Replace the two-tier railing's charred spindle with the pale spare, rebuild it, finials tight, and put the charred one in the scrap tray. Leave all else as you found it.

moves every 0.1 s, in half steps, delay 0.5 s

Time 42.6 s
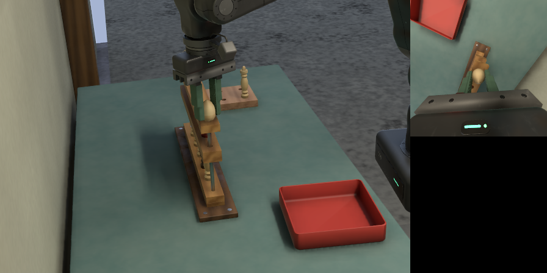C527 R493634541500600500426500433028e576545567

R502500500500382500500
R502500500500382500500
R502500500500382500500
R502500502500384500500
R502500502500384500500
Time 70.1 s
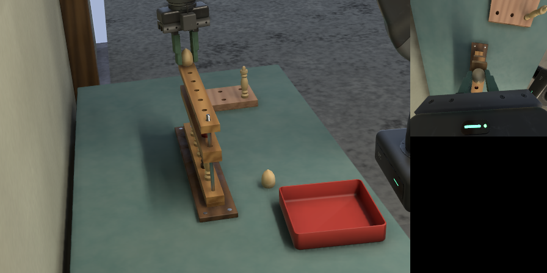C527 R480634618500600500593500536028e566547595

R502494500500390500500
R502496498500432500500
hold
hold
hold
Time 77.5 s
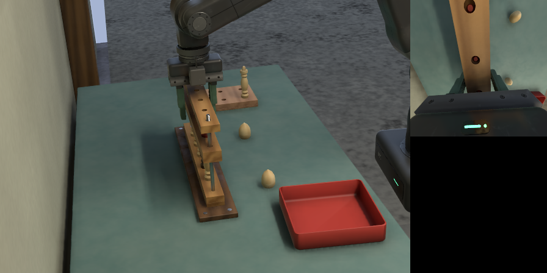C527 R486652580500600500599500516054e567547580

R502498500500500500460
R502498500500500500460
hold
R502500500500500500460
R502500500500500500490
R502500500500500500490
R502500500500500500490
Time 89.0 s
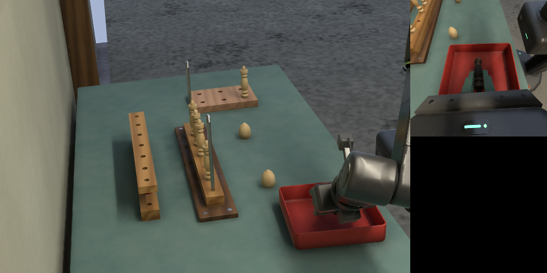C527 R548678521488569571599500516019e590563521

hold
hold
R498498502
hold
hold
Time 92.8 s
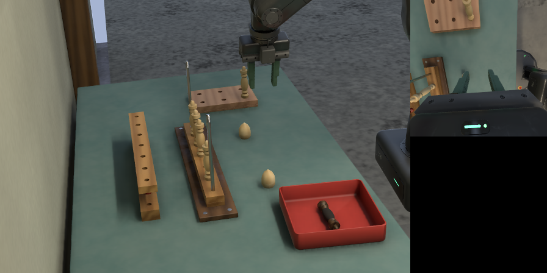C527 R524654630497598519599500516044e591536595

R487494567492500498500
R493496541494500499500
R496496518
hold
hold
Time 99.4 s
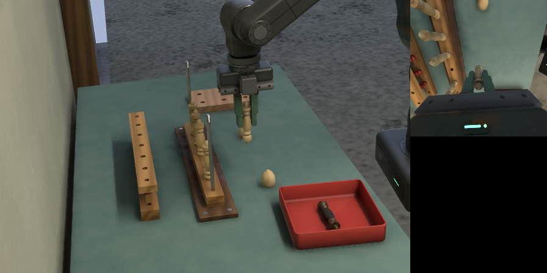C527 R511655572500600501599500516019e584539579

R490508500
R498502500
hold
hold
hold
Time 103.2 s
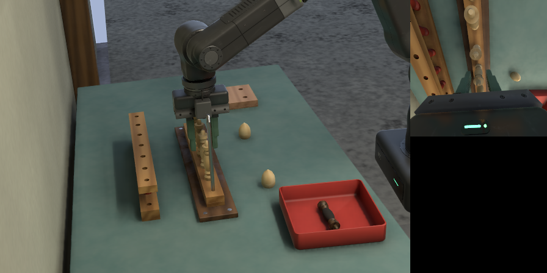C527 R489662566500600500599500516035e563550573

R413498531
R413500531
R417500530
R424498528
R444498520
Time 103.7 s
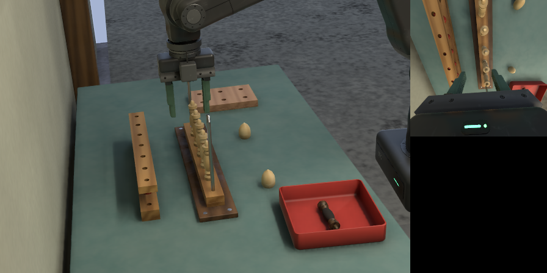C527 R480644569500600500599500516060e567548575

R466500513
R487498505
hold
hold
R502500500
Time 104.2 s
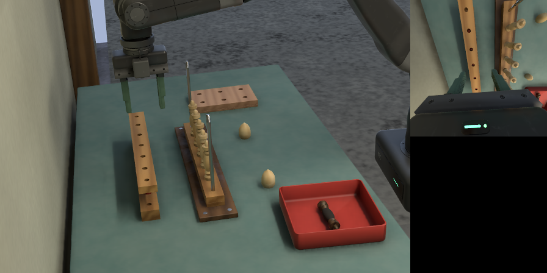C527 R457644577501600500599499516060e548562577

R500502498
R502510490
R504522482500500500494
R504546482
R503566486
R501576494
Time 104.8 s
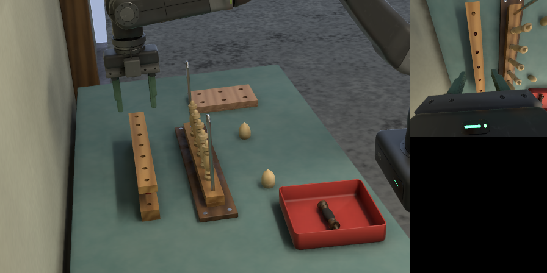C527 R454644578500600500599500516060e545565577

R500578498
R502580500
R502578500
R502570500
R502560500
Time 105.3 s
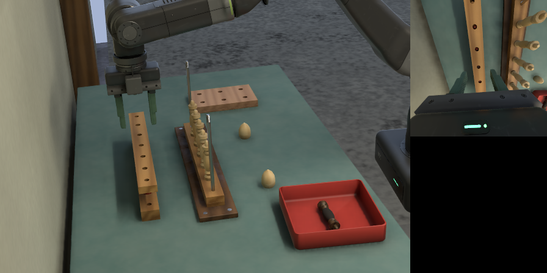C527 R454654574501600500599499516054e543568575

R502542500
R502528502
R502512502
hold
hold
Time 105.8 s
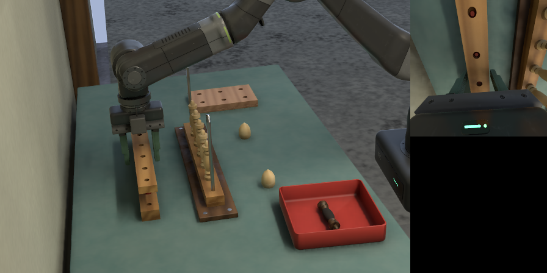C527 R454676574501600500599499516054e537575574

R502498500500500502460
R502498500500500502460
R502498500500500500460
hold
R502498500500500500463
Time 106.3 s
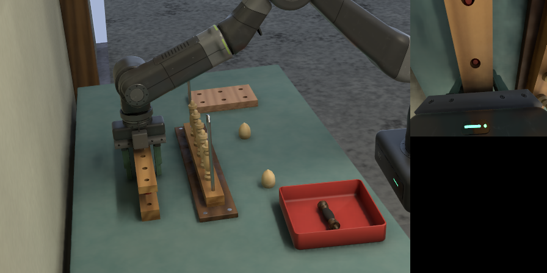C527 R454683574500600500599500516054e535578574

hold
hold
hold
hold
hold
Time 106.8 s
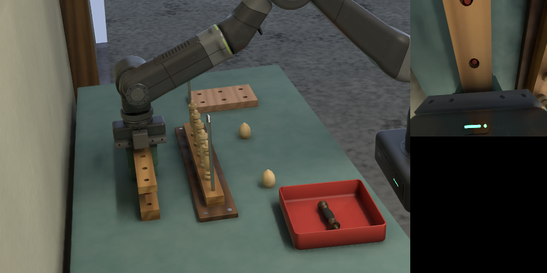C527 R454683574500600500599500516037e535578574

R500486500
R500470500
R502444500
R504422501
R502406500
R500396500
R502392500
R502390500
R502392500
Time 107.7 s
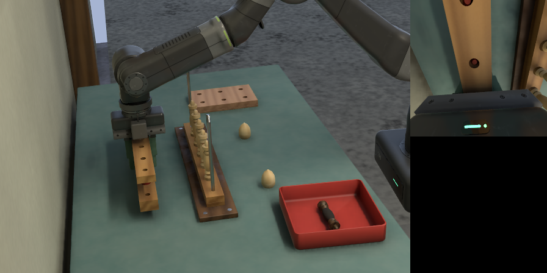C527 R454675574500600500599500516037e537575574

R506394501
R525400506
R547410509
R575438513
R593468515
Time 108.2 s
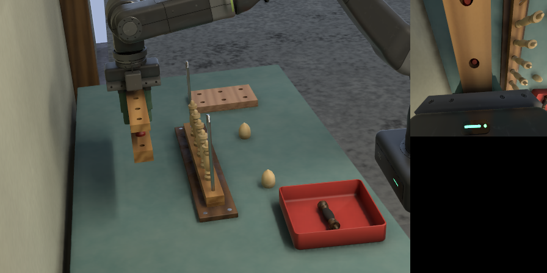C527 R454647574500600500599500516037e544566575

R597488516
R591496515
R571504512
R547512509
R526520504
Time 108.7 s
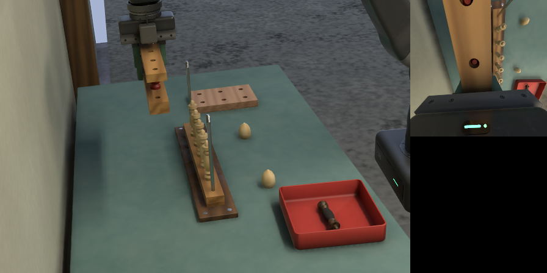C527 R467625576500600500599500516037e556555578

R514522501
hold
R504500501
hold
hold
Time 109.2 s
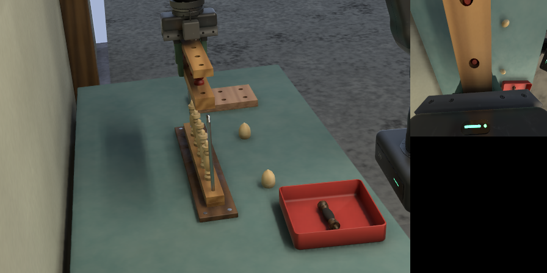C527 R486627580500600500599500516037e574543581

hold
R502500500
R502504500
R502506500
R502506500
R502506500
R502506500
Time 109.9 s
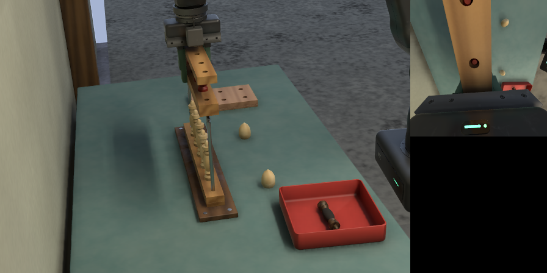C527 R487630580500600500599500516037e575543581

R502506500
R502506500
hold
hold
hold
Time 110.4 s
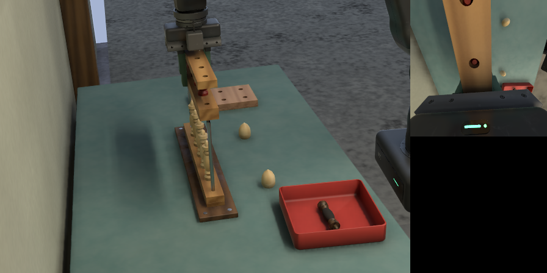C527 R486632580500600500599500516037e574543581

R502508500
R502524500
R502538500
R502544500
R504546501
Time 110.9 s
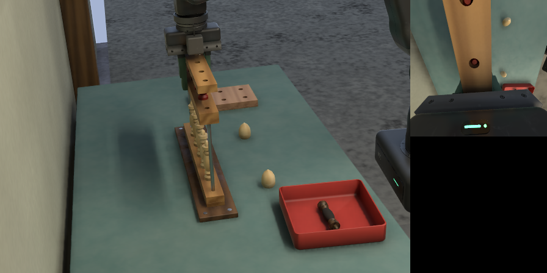C527 R486634580500600500599500516037e574543581

R502544500
R502534500
R502522500
R502516500
R502516500
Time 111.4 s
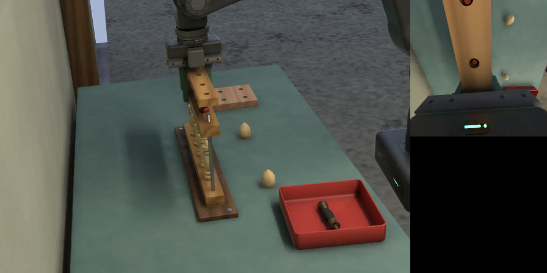C527 R486643580500600500599500516037e571545580

R502516500
R502516500
R502516500
R502518500
R502520500
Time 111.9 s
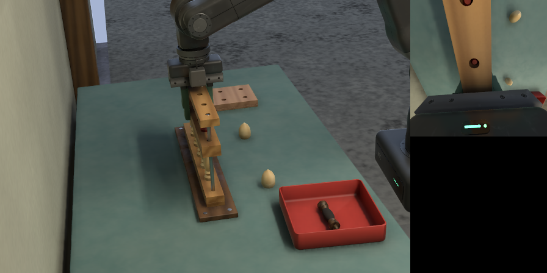C527 R486652580500600500599500516037e567547579

hold
hold
R502510500500500500521
R502498500
R502482500
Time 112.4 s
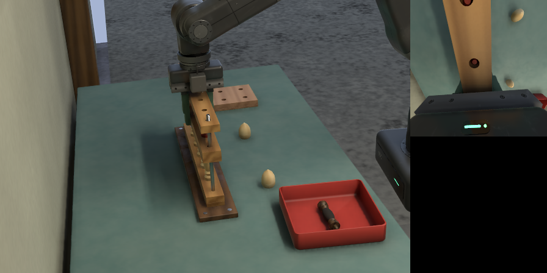C527 R486655580500600500599500516037e565548579

R502462500
R504430501
R504410501
R505400503
R511404513
R536436539498502500500
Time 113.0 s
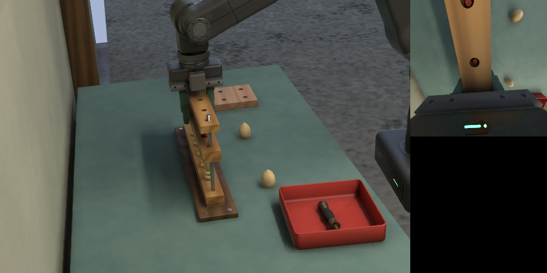C527 R486653580500600500599500516054e566548579

R559472565498506500500
R569492577500506500500
R570502580500506500500
R568516579500508498500
R563530576500508498500
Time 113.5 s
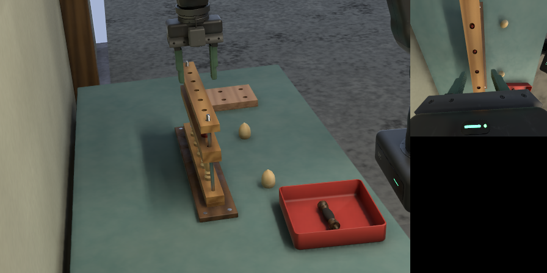C527 R488629582499600500599501516058e576542582

R548554566502506500500
R533574555502506500500
R516590538500506500500
R504598526500508500492
R500600518502506500500
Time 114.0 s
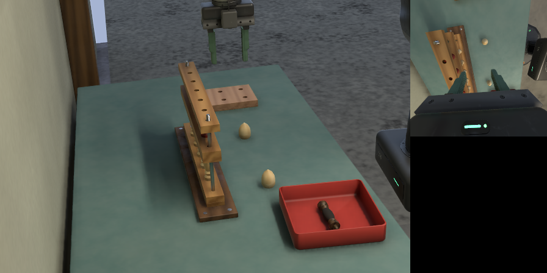C527 R507630603500600499600500509058e590536589

R499592514502504500500
R500570508
R502544502500502500500
R504520501
hold
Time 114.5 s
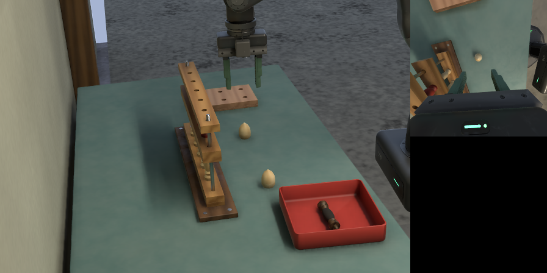C527 R512653615500600499600500503058e585538593

hold
hold
hold
hold
hold
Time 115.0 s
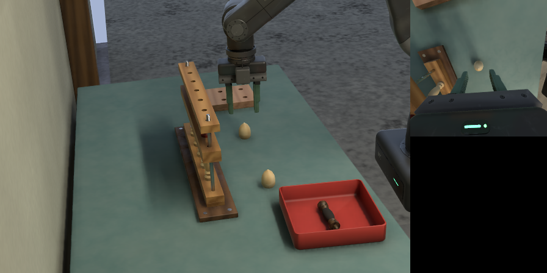C527 R512667617500600500600500501050e574543595

R500498498
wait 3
R502510498
R502522498500500500495
R502538500
R500550500
R502550500
R502542500
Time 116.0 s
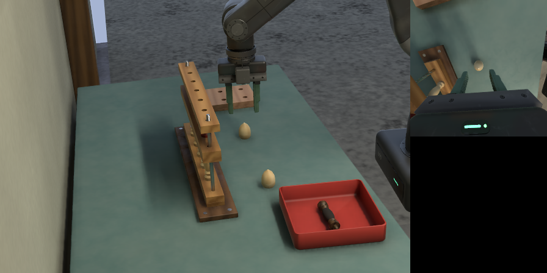C527 R512667617500600500600500501050e574543595

R502532500
R502522498
R502510498
hold
hold
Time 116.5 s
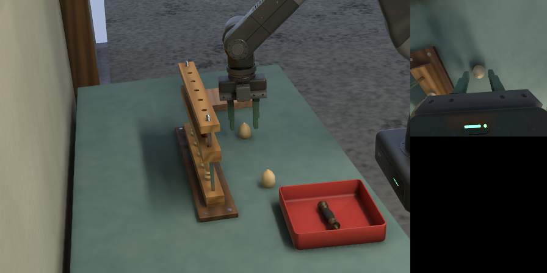C527 R512679617500600500600500501045e566547596

R502498500500500500472
hold
hold
hold
hold
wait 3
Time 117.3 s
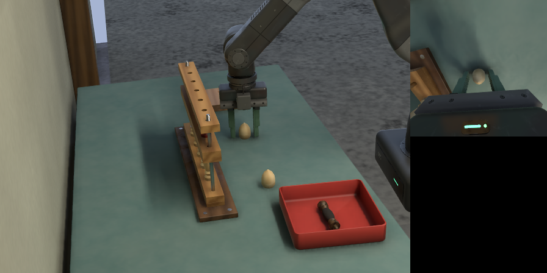C527 R512683617500600500600500501045e563549596

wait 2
R502482498
R502462500
R502432500
R500408502500496500500
R499396504500474500500
R501394504500452500500
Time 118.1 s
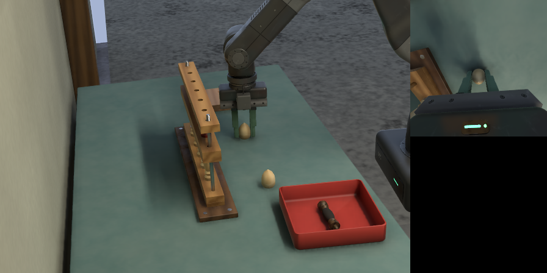C527 R512683617500600500600500501028e563549596

R501392506500444500500
R501392506500444500500
R492394506500442500500
R480398506500442500500
R458410503500442500500
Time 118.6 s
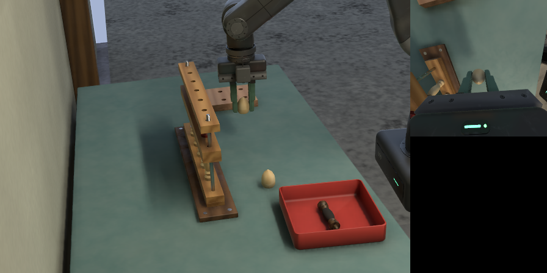C527 R512663617500600500600500510028e576542595

R434428499500442500500
R413460496500444500500
R401486494500446500500
R407502493500452500500
R425508495500464500500
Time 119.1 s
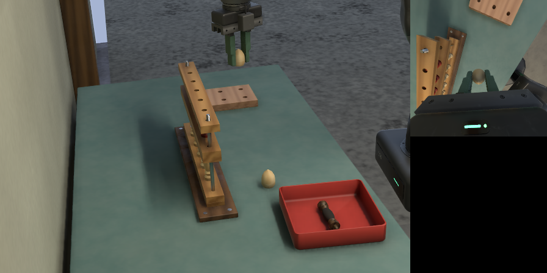C527 R510634619500600500580500560028e590536594

R455518498500482502500
R482524498
R498516500
R502504498500500500500
hold
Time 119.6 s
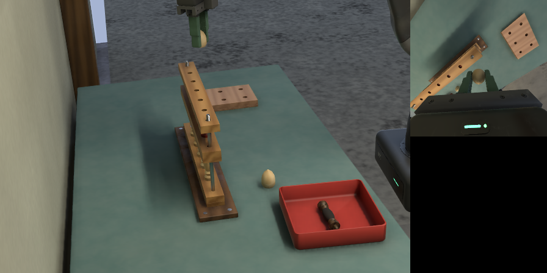C527 R487624618501600500539500592028e573543595

hold
R502508500
R502516500502498500500
R502518500
R502514498
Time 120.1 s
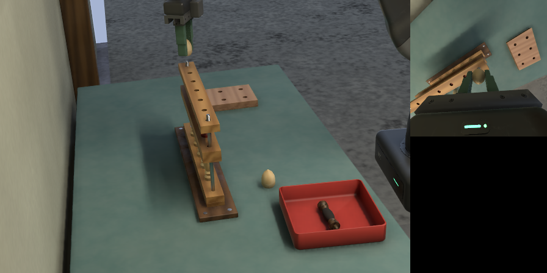C527 R480628618500600500531500595028e567546595

R502512500
R502512500
R502512498
R502512498
hold
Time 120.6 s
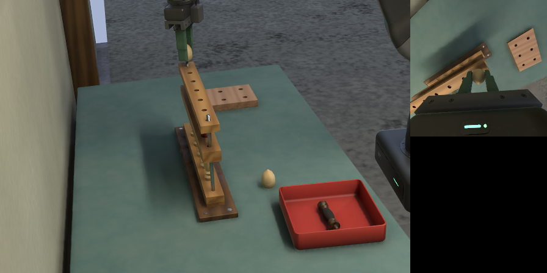C527 R480631618500600500530500595028e566547595

hold
R500506498500550500500
R500506498500600502500
R500506500500616502500
R500506500500618500500
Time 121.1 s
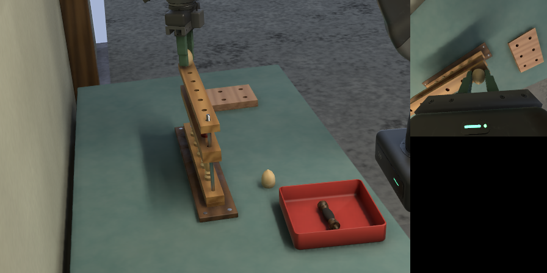C527 R480634618500600500530500595028e566547595

R500506500500618500500
R500506498500618500500
R500506498500618502500
R500506498500618502500
R500506500500618500500
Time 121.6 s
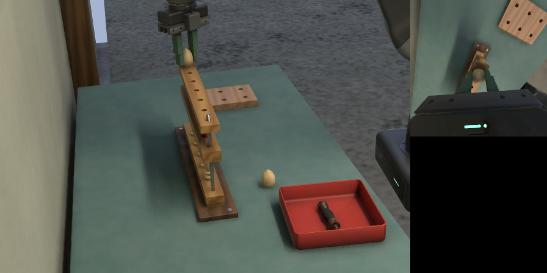C527 R480634618500600500585500553028e566547595

R500506500500620500500
R500506500500620502500
R500506498500618502500
R500506498500618500500
R500506498500618500500
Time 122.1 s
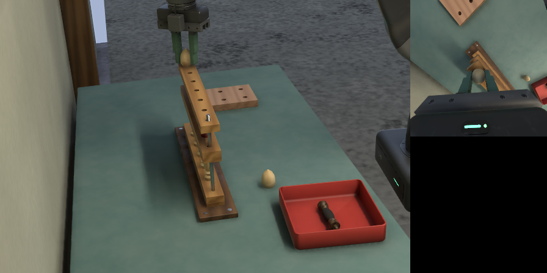C527 R480634618500600500585500447028e566547595

R500506498500618500500
R502506498500620500500
R502506498500620500500
R500506498500618500500
R500506498500618500500
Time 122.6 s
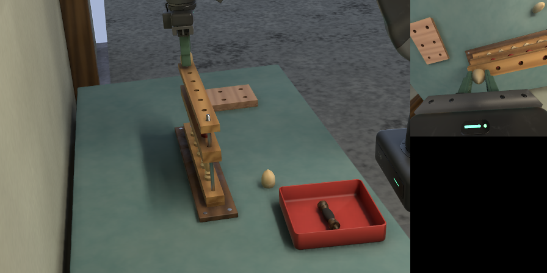C527 R480634618500600500489500401028e565547595

R500506498500618500500
R500506498500618500500
R500506498500618500500
R500506498500620500500
R500506498500620500500
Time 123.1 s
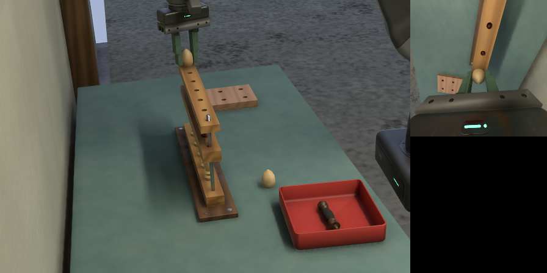C527 R480634618500600500406500467028e566547595

R500506498500618500500
R500506498500610500510
R500502498500568500500
R500500498500516500500
R500500498500456500500
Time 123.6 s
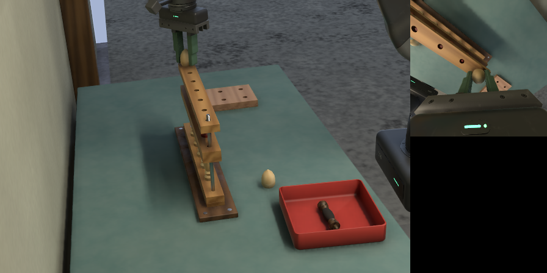C527 R480634618500600500429500571028e566547595

R502496500500406500500
R504496501500386500500
R502498500500384500500
R502498498500384500500
R502498498500382500500
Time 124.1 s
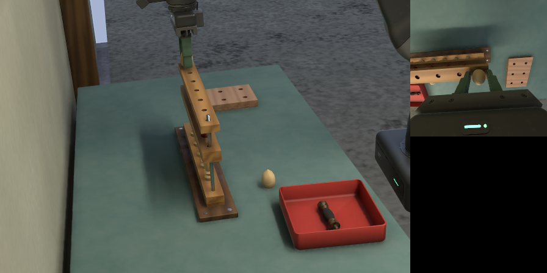C527 R480635618500600500478500598038e565547595

R502498498500382500500
R502498500500384500500
R502498500500384500500
R502500500500382500500
R502500498500382500500
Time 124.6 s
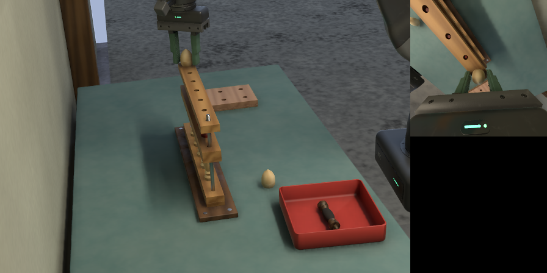C527 R480634618500600500404500527038e566547595

R502498498500384500500
R502498498500384500500
R502498500500382500500
R502498500500382500500
R502498500500384500500
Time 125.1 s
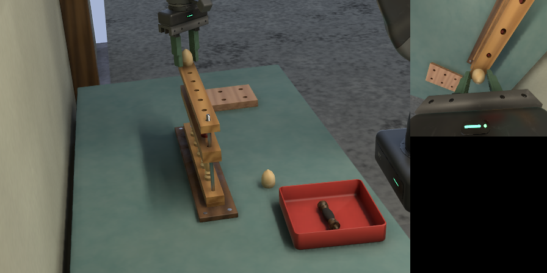C527 R480634618500600500434500425038e566547595

R502500498500384500500
R502500498500382500500
R502498498502382500500
R502498500502384500500
R502498500500384500500
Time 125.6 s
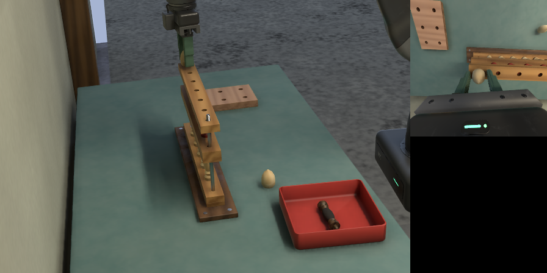C527 R480634618500600500539500408038e566547595

R500500500500382500500
R502500498500382500500
R502498498500382500500
R502498498500384500500
R502498500500392500478
